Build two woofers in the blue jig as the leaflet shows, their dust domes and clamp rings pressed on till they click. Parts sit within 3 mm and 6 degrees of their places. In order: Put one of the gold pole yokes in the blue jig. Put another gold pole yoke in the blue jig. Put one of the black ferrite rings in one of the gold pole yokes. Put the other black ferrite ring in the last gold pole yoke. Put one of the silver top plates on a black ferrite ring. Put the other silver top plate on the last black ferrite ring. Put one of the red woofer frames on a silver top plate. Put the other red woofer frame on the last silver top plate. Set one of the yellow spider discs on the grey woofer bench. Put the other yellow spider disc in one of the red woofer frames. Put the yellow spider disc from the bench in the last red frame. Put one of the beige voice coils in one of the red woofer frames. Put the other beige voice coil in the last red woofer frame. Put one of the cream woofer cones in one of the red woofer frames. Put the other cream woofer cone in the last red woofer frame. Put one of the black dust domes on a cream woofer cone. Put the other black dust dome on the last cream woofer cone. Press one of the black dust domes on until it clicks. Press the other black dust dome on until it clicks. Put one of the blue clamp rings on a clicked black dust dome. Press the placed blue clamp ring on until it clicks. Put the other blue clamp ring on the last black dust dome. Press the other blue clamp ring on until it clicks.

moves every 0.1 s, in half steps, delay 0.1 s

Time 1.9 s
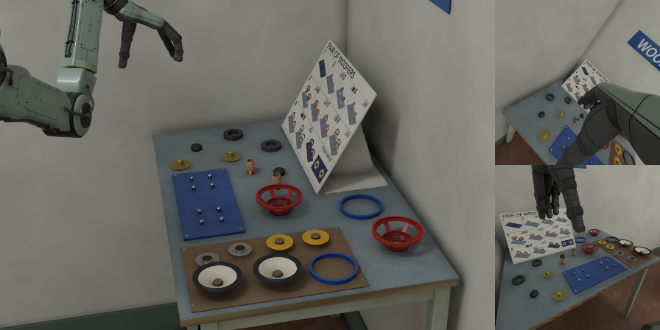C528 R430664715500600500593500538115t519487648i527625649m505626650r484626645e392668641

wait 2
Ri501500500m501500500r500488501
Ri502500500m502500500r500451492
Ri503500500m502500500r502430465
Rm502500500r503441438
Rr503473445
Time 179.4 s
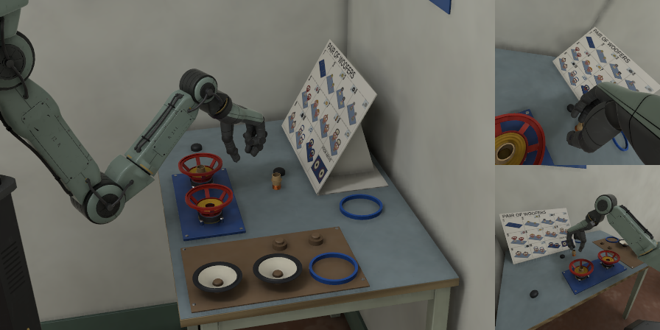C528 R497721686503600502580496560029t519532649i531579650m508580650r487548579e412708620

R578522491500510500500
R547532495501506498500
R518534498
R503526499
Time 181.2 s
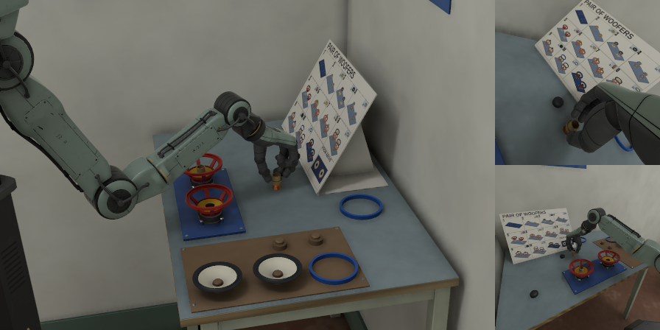C528 R509735684503600502583496556029t519532649i531580650m508580650r487548579e415707619

R499500502
hold
R500500500
hold
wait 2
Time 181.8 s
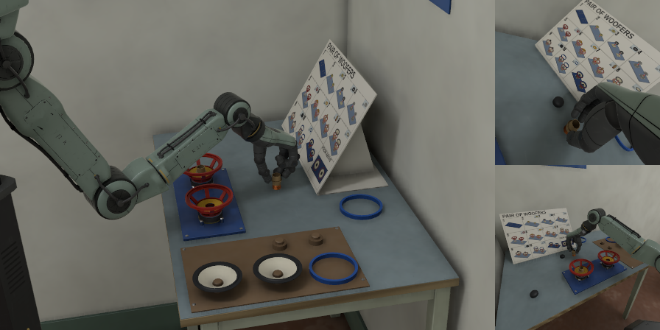C528 R509735684503600502583496556029t519532649i531579650m508580650r487548579e415707619

Rt500504500i500496500m500497500
Rt500506500i500494500m500495500
Ri500494500m500495500
Rt500505500i500494500m500495500
Rt500505500i500494500m500495500
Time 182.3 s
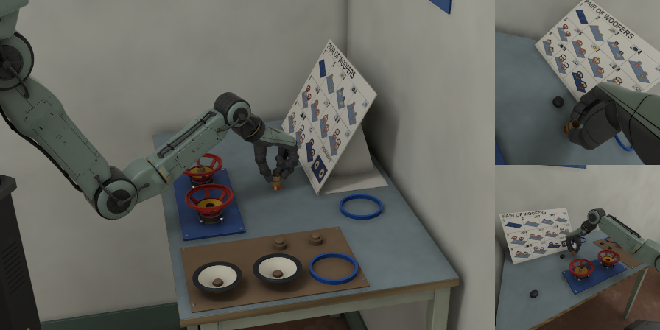C528 R509735684503600502583496556016t519538649i531572650m508574650r487548579e415707619

Rt500500499i500499500m500495500
Rt500502499i499498499m500499499
Rt501507498i499496499m500499499r500500499
Rt501511498i499495499m500498499r500500496
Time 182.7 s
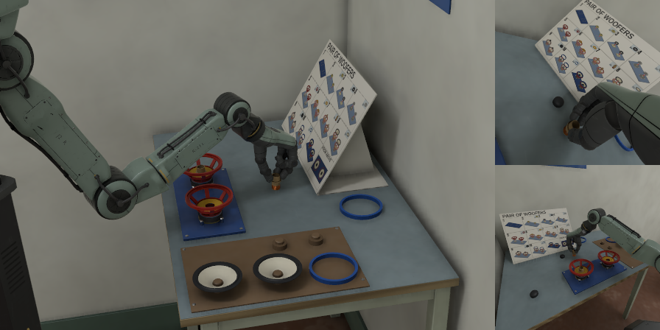C528 R509735684503600502583496556014t519539649i531571650m508573650r487548579e415707619

Rt501508498i499496499m500498499
Rm500497499r500500496
Ri499495498r500500497
Rr500500497
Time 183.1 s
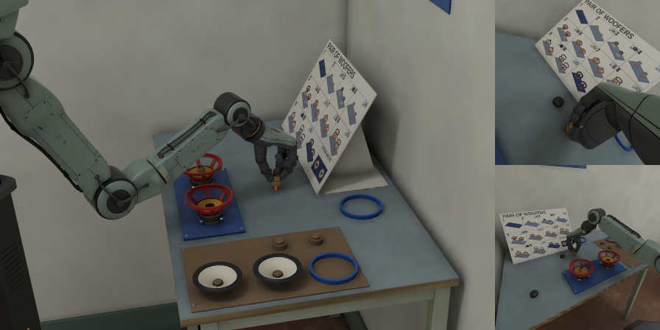C528 R509735684503600502583496556014t519539648i531571650m508573650r487548574e415707619

Rr500501497
Rt501508498r500501497
R500494500r500501497
R500482500
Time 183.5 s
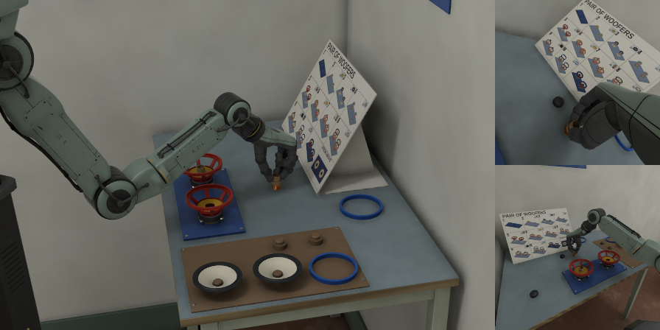C528 R509735684503600502583496556014t519539648i531571650m508573650r487549570e415707620

R500460500r500501498
R498434499
R484426485t501509498r500502499
R458436462m500496499r500502499
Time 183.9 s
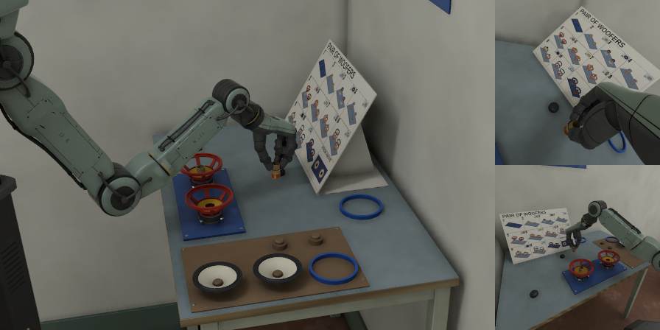C528 R506721682504600502583496556013t519539649i531571650m508573650r487551568e417706621

R435456445
R423474435m500496498
R419484430
R419488430
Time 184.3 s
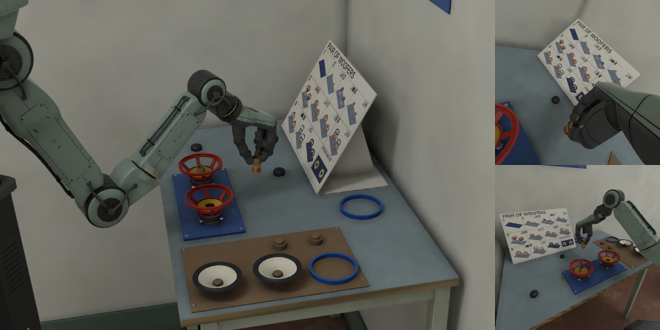C528 R490715668504600503583495555013t519539649i531571650m508572650r487552568e407711613

R420490428
R419490430
R423492432
R428500438
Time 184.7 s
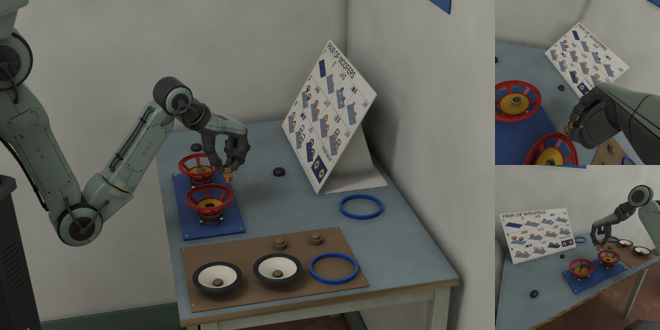C528 R474712654504600503583495555013t519539649i531571650m508572649r487552568e394716604

R447518453
R472540477
R491546492
R498534499
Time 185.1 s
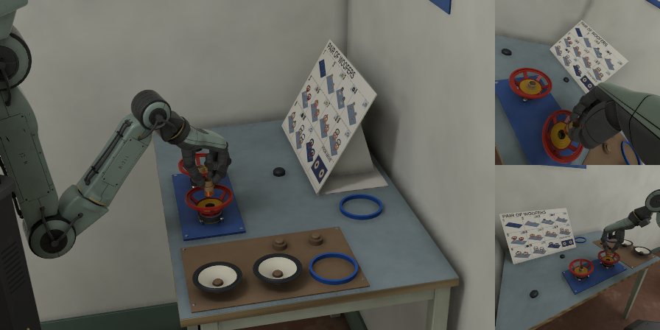C528 R467719648504600502583496556013t519539649i531571650m508572649r487552568e382717598

R500516500
hold
R500500500
hold
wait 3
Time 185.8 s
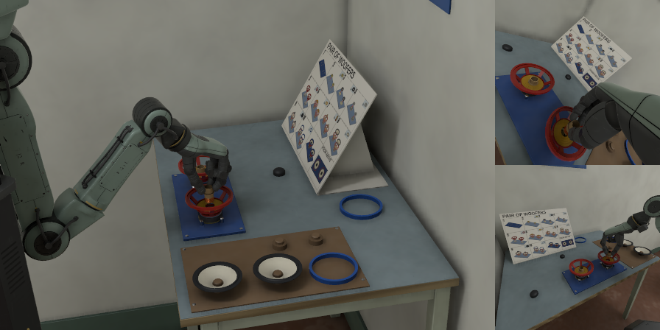C528 R467721648503600502583496556013t519539649i531571650m508572649r487552568e381717598

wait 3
R502502501497500505500
R503502502493500507500
R505504503492500509500
R504506505493500510500
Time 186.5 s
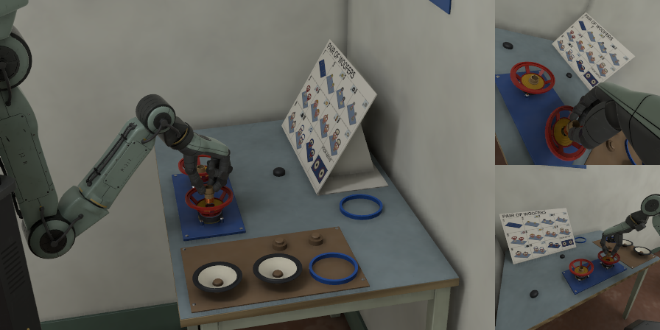C528 R467722648499600498583502556013t519539649i531571650m508572649r487552568e385717600

R504504505493500510500
R502504504493500510500
R503504502492500509500
R503502502493500507500
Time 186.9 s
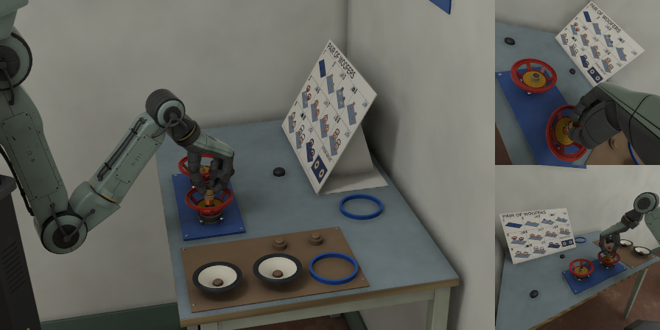C528 R468723649491599492583512555013t519539649i531571650m508572649r487552568e391716603

R503504502497500505500
R502508501
R503506502
hold
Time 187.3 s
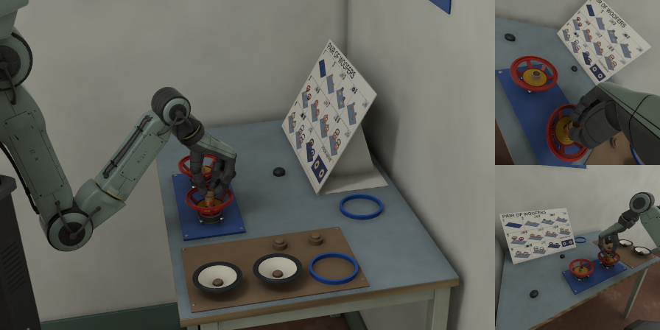C528 R468724649489599491582514555013t519539649i531571650m508572649r487552568e392716603

R500504500503500495500
R497506498507500493500
R495504497506500494500
hold
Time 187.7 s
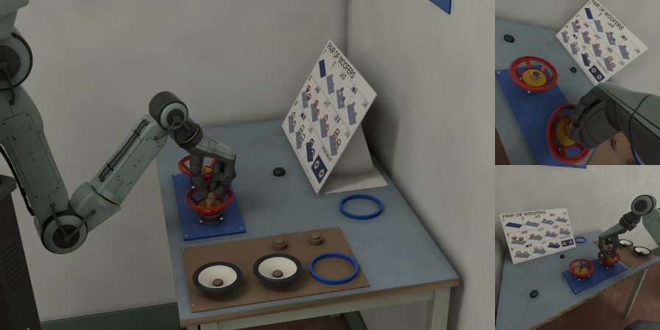C528 R468725649493600495583509555013t519539649i531571650m508572649r487552568e388717601

hold
hold
R498506499
R497512498
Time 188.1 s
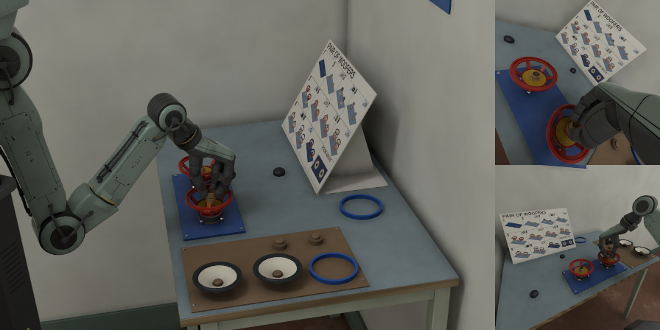C528 R468726649493600495583509555013t519539649i531571650m508572649r487552568e388717601

R497512498
R500506500
R500502500502500497500
R498502499504500493500
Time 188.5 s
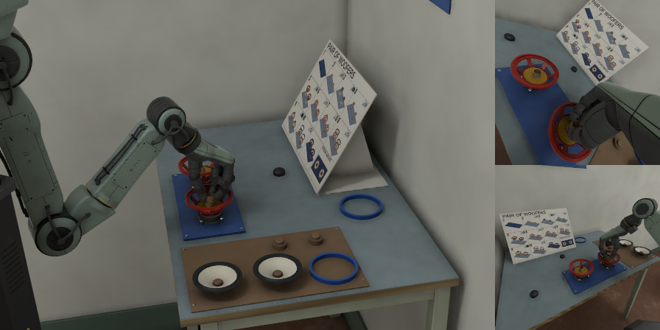C528 R468727649494600495583508555013t519539649i531571650m508572649r487552568e386717600

R497504498507500490500
R495504497508500491500
R495502497506500494500
hold
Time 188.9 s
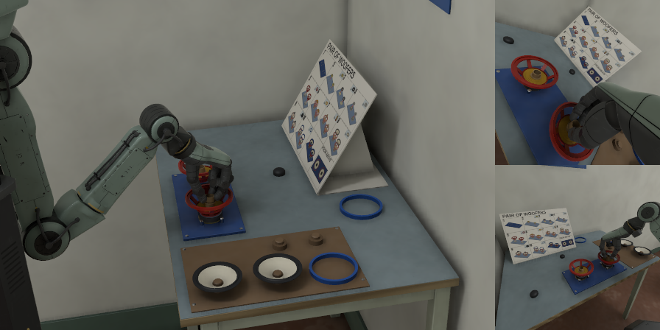C528 R467728648500600500583500556013t519539649i531571650m508572649r487552568e380718597

hold
R497504501502500497500
R494504498503500495500
R494506498503500495500
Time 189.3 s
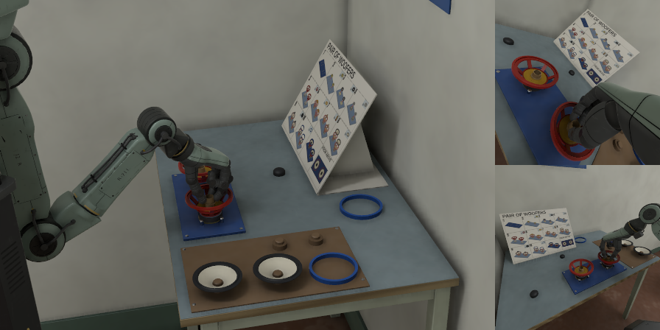C528 R467728648502600502583498556013t519539649i531571650m508572649r487552568e377718596

R498510499
R500510500
R500508500
R500504500
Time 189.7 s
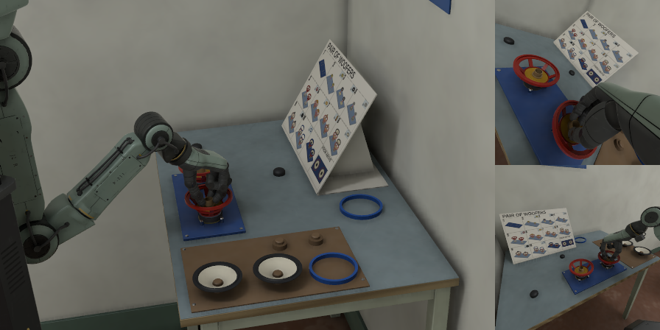C528 R467730648503600502583496556013t519539649i531571650m508572649r487552568e375718595

hold
hold
hold
Rt501506498i500497499m499498499
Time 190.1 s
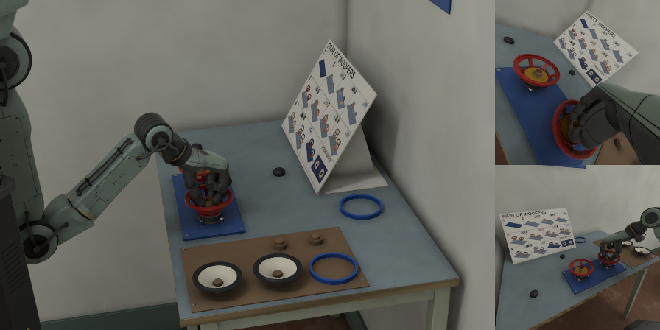C528 R467730648503600502583496556015t519538649i531571650m508573650r487552568e375718595

Rt500501500i500499500m500499500
Rt500499500i500501500m500501500
hold
Rt500499500i500501500m500501500
Rt500499500i500501500m500501500
Rt500496500i500505500m500505500
Rt500495500i500507500m500506500r500498505
Rt501497500i500505500m500504500r500499506
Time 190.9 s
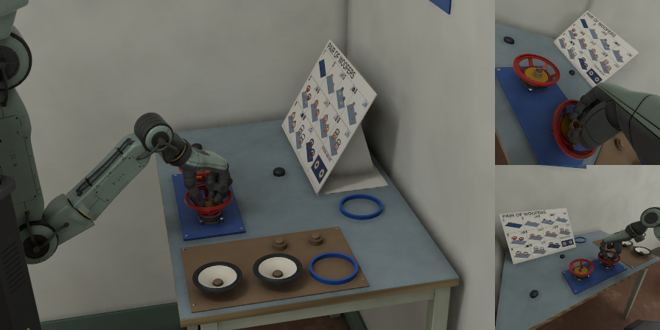C528 R467730648503600502583496556022t519535649i531575650m508577650r487552568e375718595

Rm500501500r500499506
Rr500499506
Rr500498505
Rr500498504
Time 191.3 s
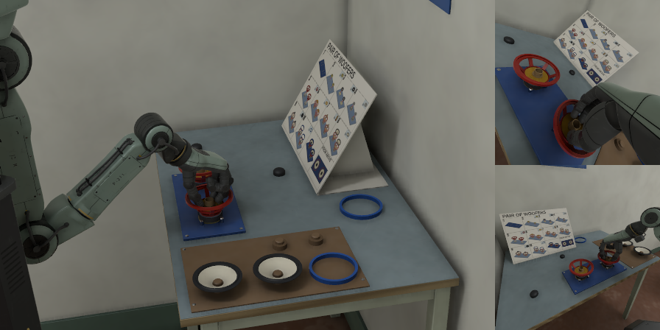C528 R467730648503600502583496556026t520533649i531579650m508579650r487550576e375718595

hold
Rr500500501
R500492500r500500501
R500472500
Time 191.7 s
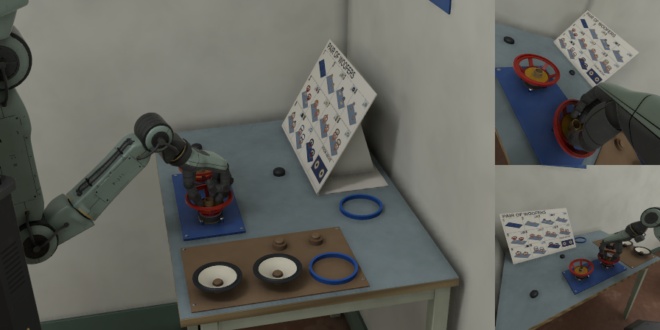C528 R467730648503600502583496556026t520533649i531579650m508579650r487548579e375718595

R502452494500502500500
R503436481499504502500
R504438462499510502500
R505468441499524502500
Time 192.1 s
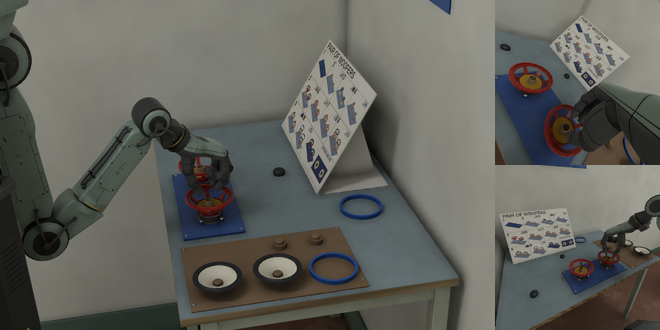C528 R467717642503600502586496550026t520533649i531579650m508579650r487548580e382717598

R509498422501534503500
R509512410499536504500
R511514404498538503500
R512514402497538501500
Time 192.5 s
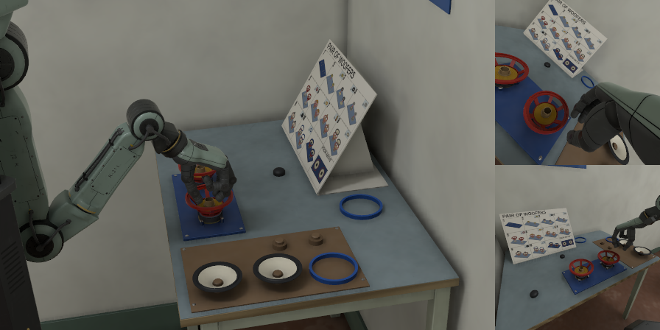C528 R469718625501600502596498528026t520533649i531579650m508579650r487548580e377718596

R512514402497536501500
R510514401496538502500
R510514401496538502500
R512514402498538503500
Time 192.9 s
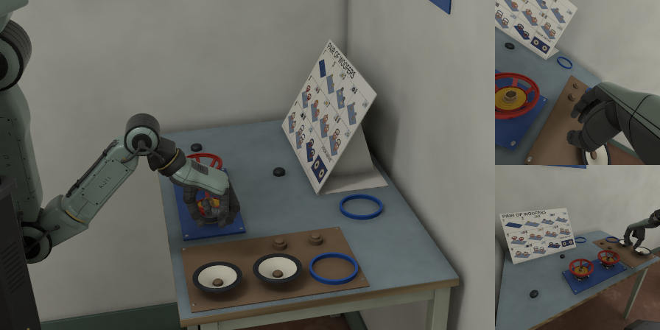C528 R472721603500600501600500500026t520533649i531579650m508579650r487548580e374718596

R512514402498538503500
R512514402496536502500
R510518416497532501500
R505528446497522501500
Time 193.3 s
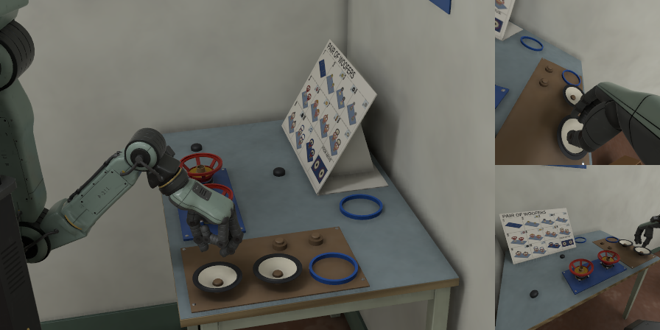C528 R474725582499600501596501471026t520533649i531579650m508579650r487548580e376718596

R501534477497510501500
R500528493
R501518498
R500508500
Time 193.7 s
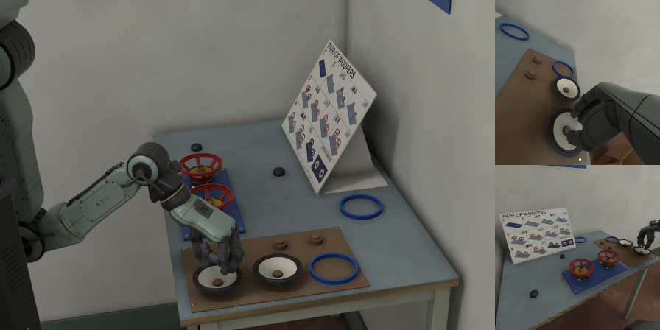C528 R474730580499600500595501469026t520533649i531579650m508579650r487548580e373718596

hold
hold
hold
Rt499497501i499505501m500498499
Rt499485503i497519503m499485487
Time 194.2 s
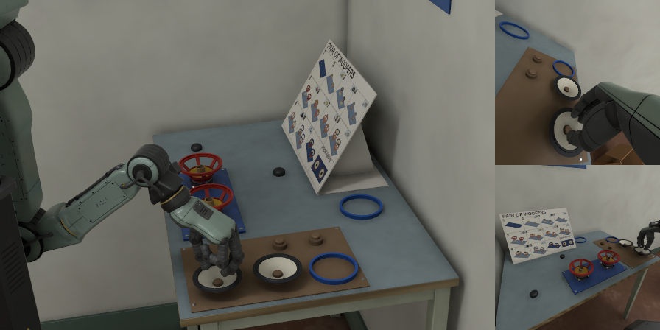C528 R474730580499600500595501469028t520533649i531580651m508578649r487548580e373717597

Rt500469502i495533502m498478468
Rt501462498i492535498m499480453
Rt501469496i493526495m500490462
Ri496513496m501496476
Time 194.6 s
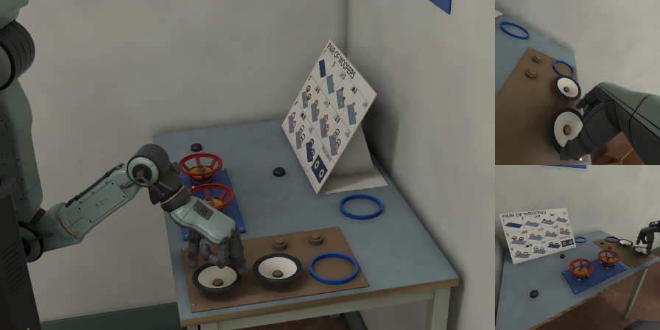C528 R474730580499600500595501469073t520494649i523619651m507554602r487548580e373717597

Ri497506498m501497492
Rm501499494
hold
R500502500500502500500m500501497
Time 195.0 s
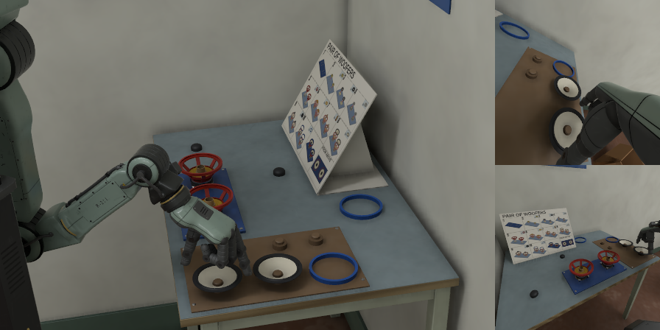C528 R474730580499600500595501469082t520487648i520625649m508552591r487548580e373717597

R500506500500508500500
R500512500500512500500
R500520500500512500500
R500524500500510500500
